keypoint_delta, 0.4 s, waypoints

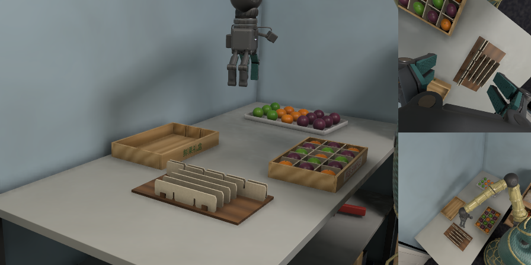R 129 240 1348, 2 100 -2, -34 -1 -94, 112. Base. Camera 1321, 1 28 96, 100 -3 0

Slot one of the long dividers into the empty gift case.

R564597393521500487481498505 B500500500
